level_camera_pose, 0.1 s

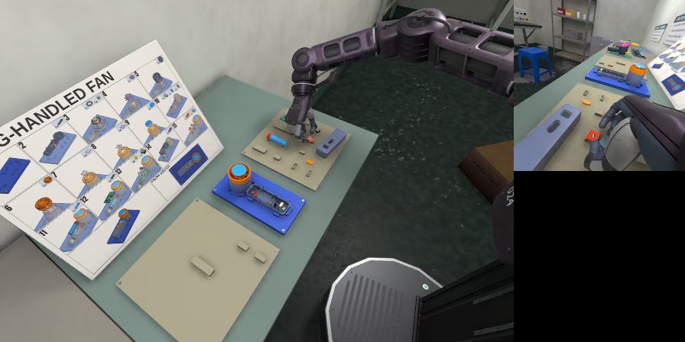R 136 547 536, 37 88 -30, -63 0 -78, 12, tips 15 22 90, 14 57 92, 6 37 62, -9 34 55, -18 33 50. Base. Camera 561, -2 79 61, 100 2 0
R534637384537588470437500422012t500500500i500500500m500500500r500500500l500500500 B500500500

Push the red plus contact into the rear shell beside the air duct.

R534637384533588467431499427011i500499500
